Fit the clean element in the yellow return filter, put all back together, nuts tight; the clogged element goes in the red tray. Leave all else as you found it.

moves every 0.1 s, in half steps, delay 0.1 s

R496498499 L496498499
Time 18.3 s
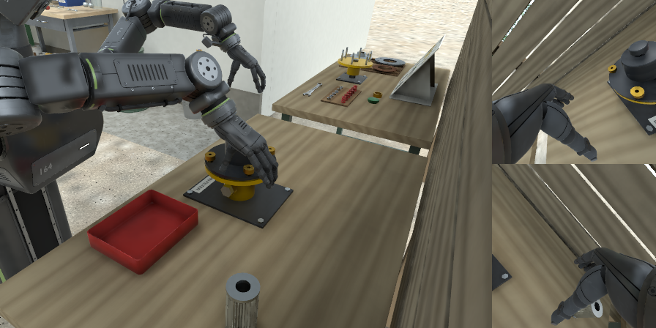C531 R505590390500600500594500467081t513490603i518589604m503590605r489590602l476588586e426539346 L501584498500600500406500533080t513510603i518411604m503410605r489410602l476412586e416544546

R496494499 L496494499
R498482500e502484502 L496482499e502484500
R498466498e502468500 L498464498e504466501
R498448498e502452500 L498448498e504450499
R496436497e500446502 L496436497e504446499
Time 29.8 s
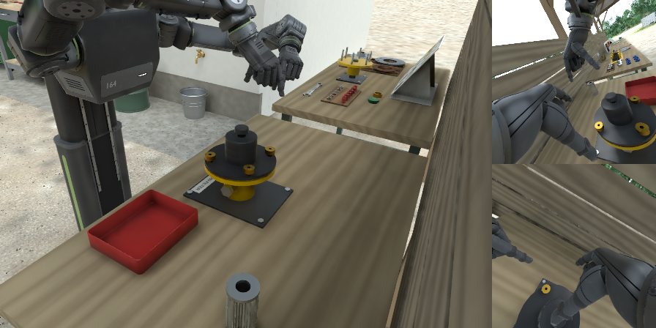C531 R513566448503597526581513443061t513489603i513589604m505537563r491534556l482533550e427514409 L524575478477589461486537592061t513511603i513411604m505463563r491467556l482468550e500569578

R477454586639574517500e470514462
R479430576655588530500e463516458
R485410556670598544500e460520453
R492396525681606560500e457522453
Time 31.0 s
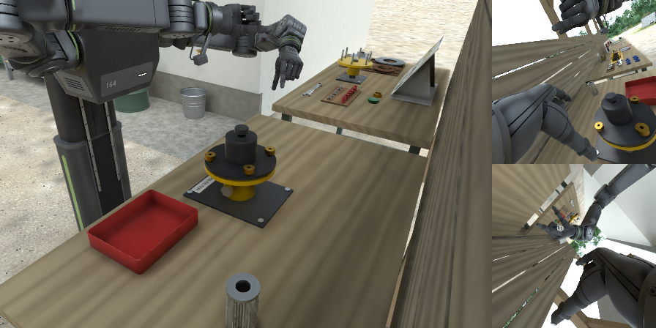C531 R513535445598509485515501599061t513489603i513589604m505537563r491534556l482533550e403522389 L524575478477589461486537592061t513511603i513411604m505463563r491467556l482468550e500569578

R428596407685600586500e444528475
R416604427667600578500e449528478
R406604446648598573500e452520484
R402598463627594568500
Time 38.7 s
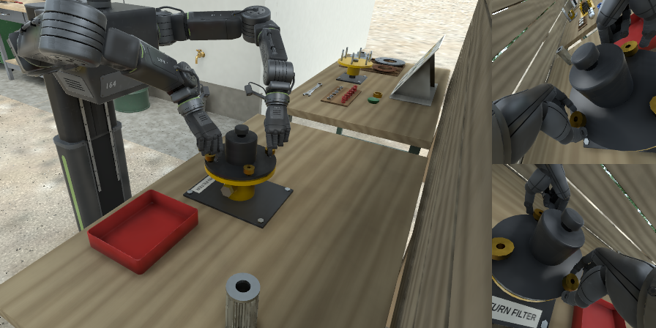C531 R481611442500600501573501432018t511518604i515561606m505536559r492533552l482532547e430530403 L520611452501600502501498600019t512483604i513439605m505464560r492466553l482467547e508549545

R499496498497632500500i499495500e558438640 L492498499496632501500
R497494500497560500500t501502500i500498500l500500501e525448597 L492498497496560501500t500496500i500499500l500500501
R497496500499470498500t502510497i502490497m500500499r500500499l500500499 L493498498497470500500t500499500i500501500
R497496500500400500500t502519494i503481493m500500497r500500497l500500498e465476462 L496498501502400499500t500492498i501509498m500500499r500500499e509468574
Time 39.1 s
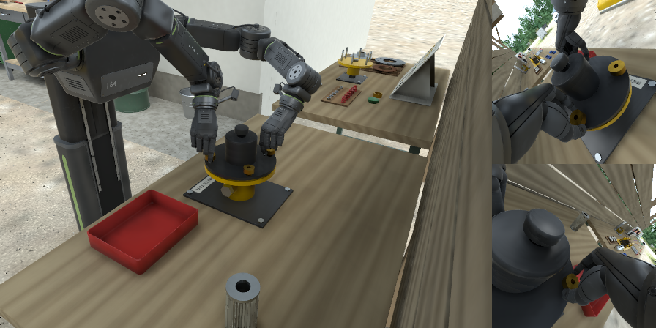C531 R481611442500600500505500400014t512521605i512558606m505536562r492534556l482533550e440518425 L520611453500600500571500571014t513479604i513441605m505464562r492466555l482467550e507558533

R496496501501372502500t503526490i504476490e448510402 L496496501502370499500t501482494i502520494m500500497r500500497l500500498
R496496501500370500500t502525491m500500497r500500497l501500498e438526385 L494496500499370498500t503475491i504526490
R496496501502378499500t502525491i503475490m500500497l501500498e427546375 L494496500496380498500m500500497l501500498
R496496501502384499500r500500498e417564376 L493496501496386501500t503476491m500500497r500500498l501500498e494442505
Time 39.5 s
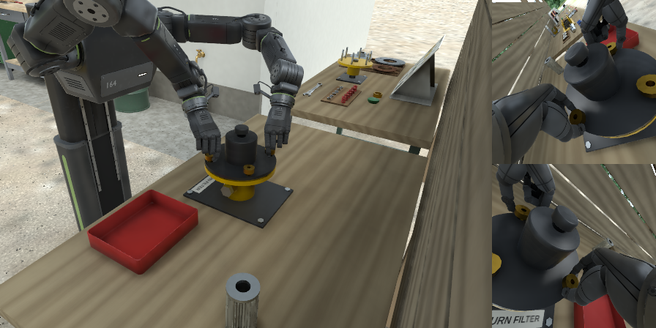C531 R481611442499600500564500423011t513523604i516556605m505536559r492534553l482533548e433517414 L520611453501600503514497599010t512477604i513443605m505464560r492466553l482467548e508550544

R497498500502382499500m500500497r500500498l500500498e406582375 L493496501496384501500t504475491r500500498e497480490
R497498500500378497500t506525490r500500498e403578394 L494496500497376500500m500500497r500500498l500500498
R496498498502372499500e412558423 L496496498497370497500t506476491r499500498l500500498
R494498500502370499500t507525490m500500498r500500498l500500498e439522457 L496494498496370495500e490496424
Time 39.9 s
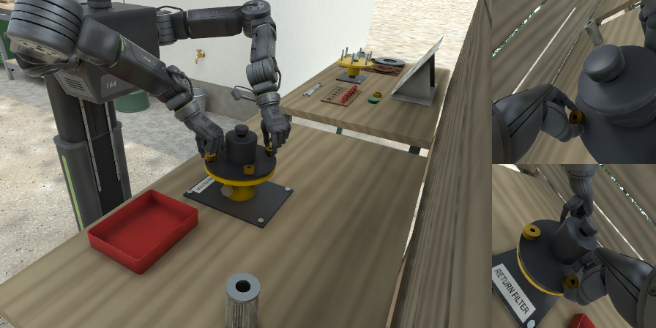C531 R481611442499600500598501483010t510523604i517555605m505536556r492534550l482533545e419528394 L520611453499600502448498585010t510476604i514443605m505464557r492466551l483467546e508543544

R497498500502384499500 L497496500497384497500t507476491m500500498r500500498l500500498e488488418
R500496500502404496500t507523491m500501498l500501499e494484502 L497496500500402497500e481472413
R502496499502420496500t508523491r499501499l500501499e494532487 L496496501500416497500e474462414
R500496500503434497500 L496496498502430499500m500499499r500499499l500499499e470458423
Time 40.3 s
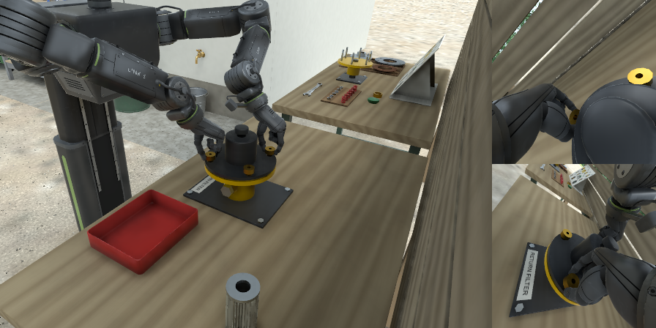C531 R481611442499600499586502550010t511524604i517556605m505537554r492534549l482533544e412528390 L520611453499600500405499532010t511477604i514444605m506464554r492466549l482467544e506541532

R498498501504456499500t507523491i500476490l500501499e490566477 L496496498502454499500
Rt505522492i499477491r500501499 L496496498502476499500
R498498501t505521493i501479492
Rt501519494i503482494r500501499 Lm500499499r499499499l500499500
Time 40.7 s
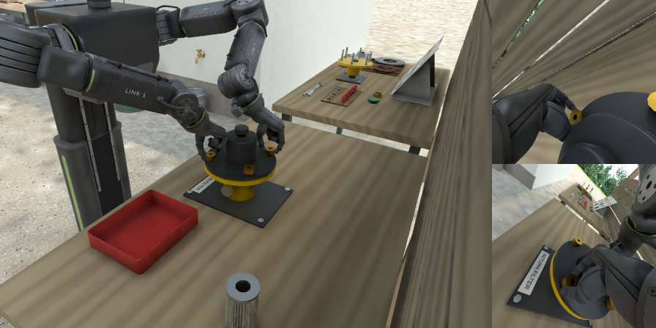C531 R481611442500600500569500573011t516524604i512556605m505537553r491535548l482535543e410537386 L520611453500600500400500503010t511476604i514444605m505463553r492465548l482466543e502535523

Rt501516495i503485495
Rt500515496i502486496 L497498500500500500500
Rr500501500
Rt499515496 Lt507475490r500499500
L497498500
hold
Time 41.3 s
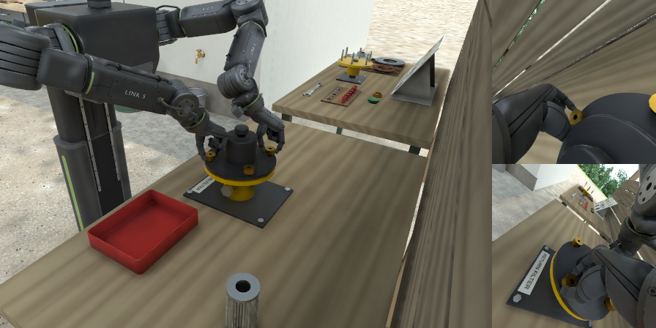C531 R481611442500600500568500574011t516523605i512556605m505537553r492536547l482535543e410538386 L520611453500600500400500500011t511477604i514444605m505462552r491464547l482465543e502535522

R497498500500514500500t500507498i501492498 L497498500500516500500t503487496i501512496e500494503
R497498500500542500500t501500500i500499500e506460513 L497496500501542502500t499500500i500501500r500501500
R496500501498564501500t500499500i500501500e502470509 L497496500501566502500t499501500i500499500
R497500503498582501500t500498500i500501500 L497496500500584500500t499502500i501499500e513490558
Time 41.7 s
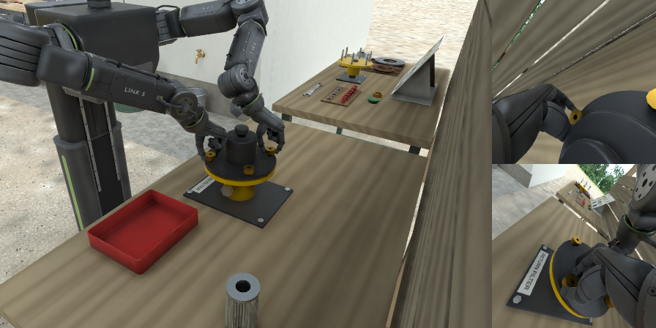C531 R481611442500600500574500567012t516523604i512557605m505537553r492536547l482535543e410535387 L520611453500600500400500509012t512477604i513443605m505462552r491464547l482465543e502534524

R497500503500604500500t500497500i500501500 L498498501500604500500i501498500
R501496502500620497500t500497500i500501500 L497498503500618500500t499502500i500497500
R504494499499624493500t500496500i500502499 L497498503500622500500t500502500i500498500
R504494502499618493500e562524526 L498498504500616500500i500499500
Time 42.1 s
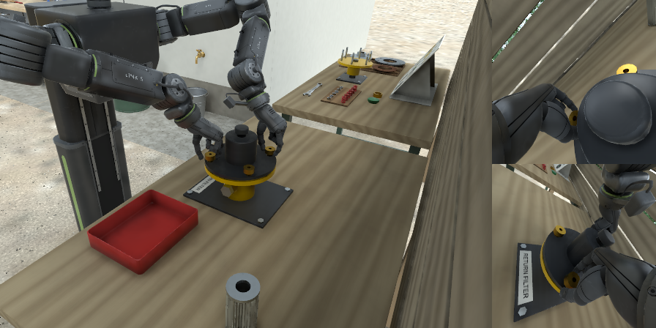C531 R480611442497600500598503518017t516520605i512562606m505537553r492536547l482535543e411537387 L520611452499600501421499561016t512480604i514440605m505462552r491465547l482465543e505533535

R501496502499612496500i500501500m500500501r500499501l500500501e579488548 L501496502497610500500t501503500i500501500m500501503r500500501l500501502e509526538
R500496503500606497500t498499500i500499500m500499505r500500503e587454570 L502496499497604500500t501502500i499500500m500502506r500501503l500501503e516570537
R500498503499604498500m500498506r500499504l500499503e589434587 L502496499496602501500m500502506l500501502e519614534
R498498501498612501500t498500500m500499506l501497504e588422609 L501496502497610503500m500501506r500501505l501502503e515632511
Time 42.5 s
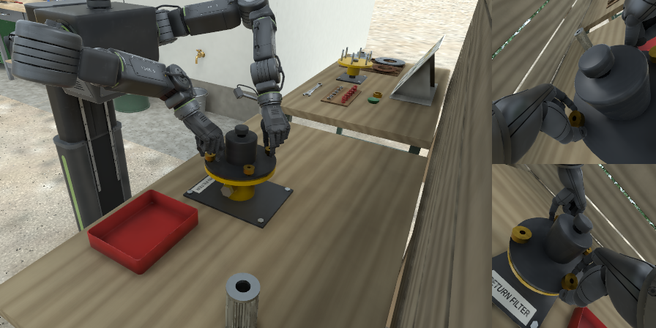C531 R481611442500600501588500453020t515517605i512562605m505537554r492536548l482535543e422537393 L520611452500600502476498597018t512482604i513440605m505463555r491465549l481466545e506537543

R498498501498624501500t498501500m500500505r500498506l501498506e585416630 L501498504497626503500t500499500m500500505r500501506l501501504
R497496500498634501500t499505500i501496500e576422640 L498498504497636503500t500495500i500504500
R497496500498638501500t499505500m500501502e564440635 L494498500496640501500
R497496500498576501500t499505500i500496500e533446603 L493496498496576501500t500496500i500504500l500500501
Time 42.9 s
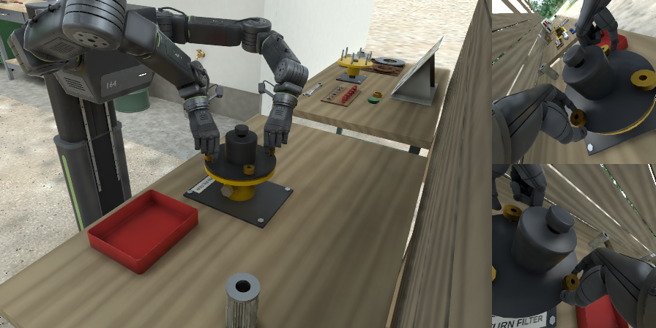C531 R481611442500600501546501411018t513518605i512561605m505536561r492534554l482532548e436524413 L521610453500600502534498594018t512482604i513439605m505464562r492467554l482468548e508556541

R497496500498486501500t500500499i500496500 L493498498497486500500t500501500i500501500e502494511
R497496500500412500500t501505499e469468482 L496498501500410500500t501495499i501505499m500500499r500499499
R494496502500374500500t501512497i501491498m500500498r500500498l500500498e448506412 L494498502502374499500t501489498i501509498m500500497r500500497l501500498
R494498502500370500500t501519495i502487496m500500497e439524389 L493496501499370498500t502487497i502513497
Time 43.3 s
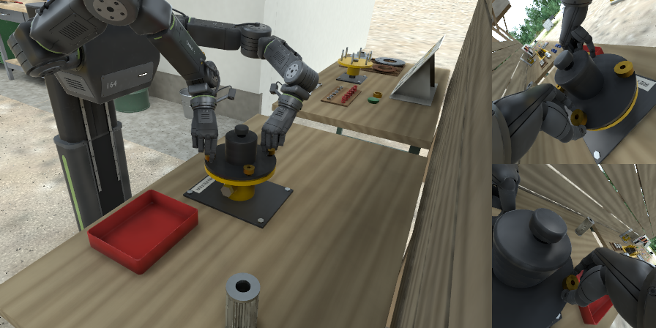C531 R482611442500600500526500403015t513519604i513557605m505537562r492534556l482533550e438515424 L521611453500600501554499584014t512479604i513442605m506464562r492467556l482467550e508556538

R496498498502376499500i502486495r500500497l501500498e432534387 L493496498497378500500t501488497i502515496m500500497
R496498498502384499500i503484495m500500497l501500498e422550385 L494498500496386501500t502488496i502515495m500500497r500500498l501500498e494428505
R497498500502382499500r500500498e410572380 L493498501496384501500t502486496r500500498e496468493
R497498500502376499500t499516495m500500497r500500498l500500498e402578389 L494496500497378500500t503484496i501516495m500500497r500500498l500500498
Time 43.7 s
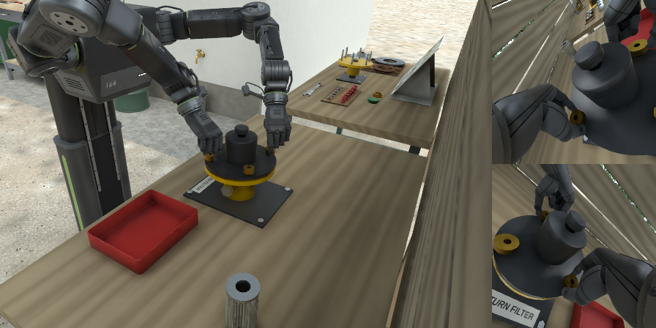C531 R481610442499600500584501446011t514523604i513556605m506537559r492534553l483533548e428520405 L520611453500600502484498599011t511477604i514444605m506464558r492467553l483467548e508543545

R496500498500368500500r500500498l500500498e409572412 L496496498497368497500t505486496r500500498l500500498
R496500498502366499500e433532450 L499496498497364497500
R497500500503380497500t500515496m500500498r500500498l500501498 L499496498496378495500m500500498r500500498l500499498e487488414
R500498497503402495500e491478505 L497496500499400496500e481472413
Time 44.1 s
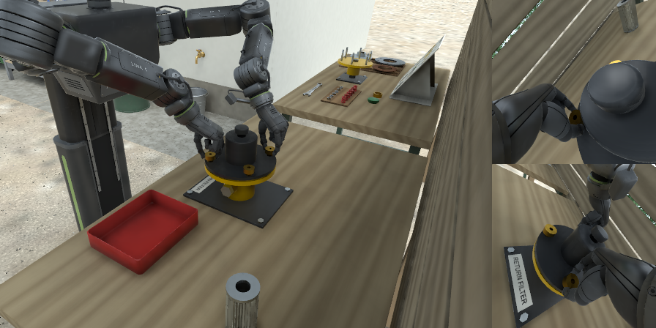C531 R481611442497600499598503518010t512524604i514557605m506537556r492534551l482533545e413530390 L520611453498600501421498562010t511476604i512443605m506464555r492467550l482467545e507542539

R503498497503420495500t502513497m500500498r500501498e494522490 L496496501500416497500e474462417
R503498500502436496500t502510498i501488497e488566474 L496496501502432499500t503488497i502512497m500499499r500499499e472460424
R500498500503480497500t500504499i500496499m500500501r500500501 L497496500502478499500t501496499i501504499m500499500r500499500
R497500500502528499500t498501499i500502500l500500501e497502497 L497496500502528499500t499501500i500500499m500500501r500500501e498480510
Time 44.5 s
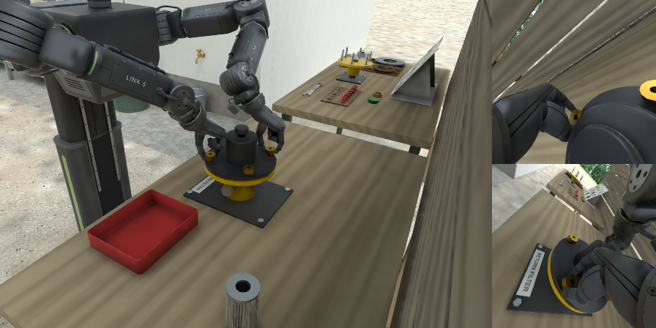C531 R481610442499600499579501562011t513523604i514556605m506537554r492534549l482534544e411531388 L520610453500600499401500517010t512477604i512443605m506464554r492467549l482466544e503536526

R497500503500564500500t497500499i500502500e496498498 L497498503502566499500t500502500i500499500
R498500504500590500500t498498500i500501500 L498498504501592502500t500502500i500499500
R501498502502612499500t500498500i500502500 L497500503501612502500t500502500i500499500e514498575
R504496499502624496500t500498500 L498498501500622500500t500502500i500499500
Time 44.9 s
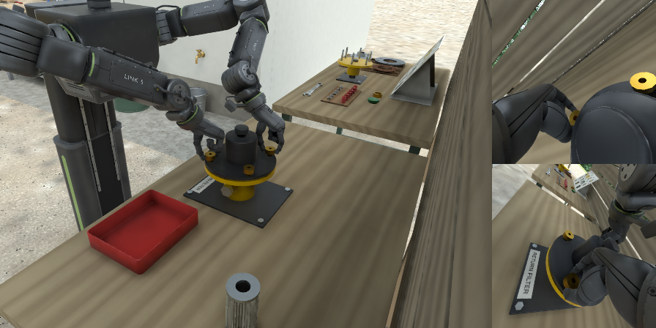C531 R480611442499600499587501550013t511523604i514560605m506537555r492534550l482534545e410534387 L520610452500600500405500532014t511479604i512441605m506463555r492467550l482466544e504533530

R504494499500624494500 L498498501498622501500t500502500e513520568
R501494502499618496500t500497500m500500501r500500501l500499501e575504541 L500498503498616501500t501502500m500500503r500500502l500500501
R501496504499610498500t501497500i499499500m500500504r500500503l500499502e587466565 L501496502497608500500m500500505l500501504e513550539
R501498504499606498500m500500505r500500503l501499502e592438585 L503496500496604498500m500500505l500501504e516586531
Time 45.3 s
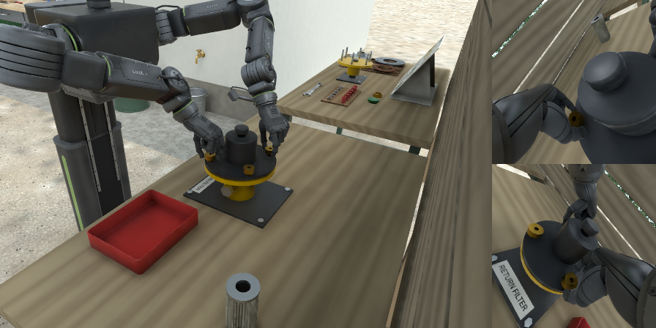C531 R481610441499600501597501474017t511520604i514562605m506537555r492534550l482533545e417539389 L519611453499600502455498589017t511481604i512440605m506464555r492467550l482466544e506535541

R500498503497608500500t501498501m500500505r500500503l500500501e590424602 L500496500497608500500i501499500m500500504r500500502e514616517
R498498501497620500500l500500501e589416624 L500498503497620503500
R497498500497632503500t501504501i500496500m500500502r500500503l500500503e580420639 L498498504497632503500t500496500i500505500m500500502r500500504l500500502
R497496497498640501500t501505500i500495500e568438637 L496498501497640503500i500505500
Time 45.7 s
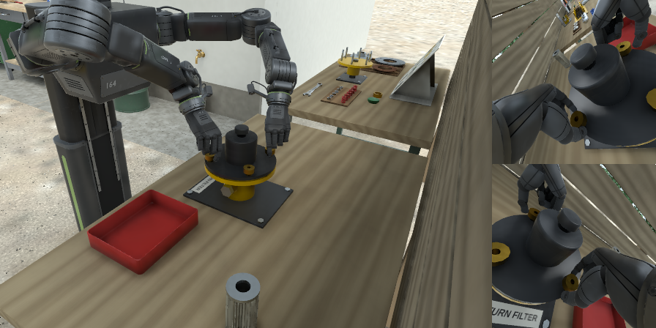C531 R481611442500600501561501421019t512517604i513561605m506537561r492534554l482533547e432528405 L520610453501600502517497598018t512482604i513439605m506464561r492467553l482467548e508551544

R497494500497608500500t501506500i500495500e544454610 L493498498495608504500
R497496500499522498500t500504499i500497499 L493498498497522503500t500497501i501500500e497502479
R497496500500438500500t501510498i501492498m500500499r500500498l500501499 L494498500499438498500t501497500i501505499r500499499
R496498501500384500500t502516495i502486495m500500497l501500498e457484444 L496496501500384497500t501490498i501511497m500500498r500500498l500499498e510448579
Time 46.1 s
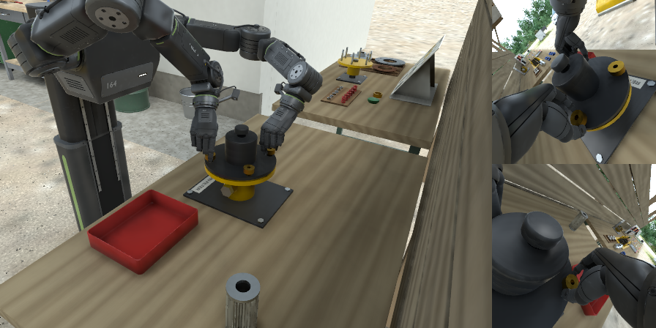C531 R482610442501600500506500400013t512521605i513557605m506536562r492534556l482532550e440518423 L520610452499600500570500572013t512479604i513442605m506464562r492467556l482467550e507558534

R496498501498370501500t501517495i502486496r500500497l501500498e445498418 L494496502499370498500t502485495i502517495m500500497r500500497l501500498
R494498500500374500500t501517495i502485496m500500497l501500498e436518402 L494496500497376500500l501499498
R496498501500384500500i502485495m500500497r500500498l500500498e429540390 L494496500497386500500t502485496i502518495m500500497r500500498l501499498e491410508
R496498501502386499500r499500498l500500498e417564379 L493498501497390500500t503485496i502517495m500500497r500500498l500500498e493446495
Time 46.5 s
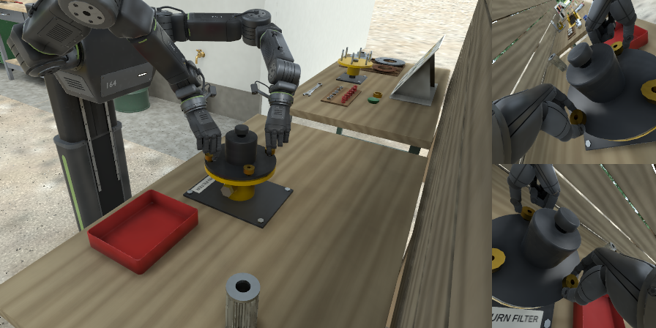C531 R481610442500600500568500427011t514522604i513556605m506537559r492534553l483533548e432517413 L520610453501600502508498600011t512477604i513444605m506464559r492467553l482467548e508547545

R496498498502384499500t500516495m500500497r499500498l500500498e405580381 L493496501497386500500r500500498l500500498
R496498498502380499500e405578399 L494496500496380498500m500500497r500500498l500500498
R496498498500376500500i503484495m500500498r500500498l500500498e416564424 L496496498497374497500
R496498498502376499500e442530457 L496496498497376497500m500500498r500500498l500500498
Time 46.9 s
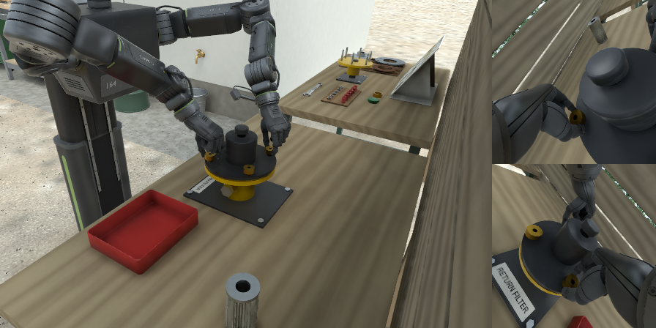C531 R481610442499600500599501487011t514523604i512556605m506537555r491533551l482533545e418528394 L520610453499600502444498583010t511477604i512443605m506464556r492467551l482466545e507539543

R496498498503388497500t499515495m500501498r500501498l500501499 L497496500499388496500e487496421
R500498497503404495500e489502494 L497496500499402496500m500499498r500499498l500499499e478480416
R503496497503416495500e490548482 L494496500500414497500e471468411
R502496499502436496500 L496496498500434497500e471466427
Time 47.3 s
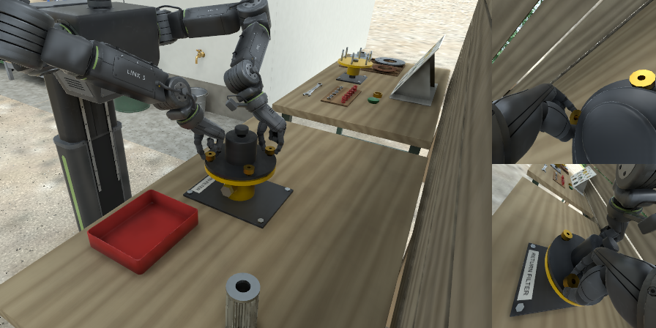C531 R481611442498600499586502552011t512524604i513557605m506537553r492534549l482534544e411530389 L520610453499600500404499530011t511477604i512444605m506463554r492466549l482466543e505538531

R499496498503460497500t500515496r500501499l500501499 L496496498502460499500
Lr499499499l500499499
R500498500
hold
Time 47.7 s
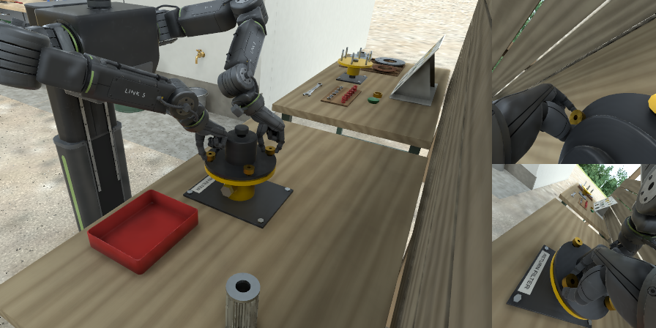C531 R481610442500600500568500574011t513523604i513557605m506538553r492535548l482535543e409537386 L520610453500600500400500500011t511477604i512443605m506463553r492465548l482465543e502534522

hold
R499498498500530500500t500511497i501488497r500501499e504480507 L496498498500532500500t502490497i502512496r500499500
R497500500498560501500t500503499i500497499r500501500e500476506 L496498498500562500500t501497499i501504499r500499500
R496500501500582500500t500499500i500501500r500499500e496506498 L497496500500584500500t500501500i500499500r500501500
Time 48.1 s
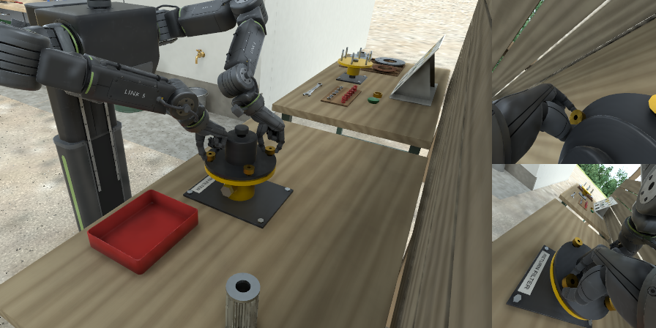C531 R481610442500600500570500571012t513523604i514557605m506538553r492535548l482535543e409537386 L520610453500600500400500504011t511477604i512443605m506463553r491465547l482464542e502534523

R498500501500602500500t500498500i500501500r500499500 L497498500500602500500t500501500i500499500r500501500
R502498499500618497500t500497500i500501500 L497498500500618500500t499502500i500498500e514496578
R504494499500626494500t500497500i500501500 L497498503500624500500t499502500i500498500e514510578
R503494500500624494500t500497500e562516529 L498498504498622501500t499504500i500497500
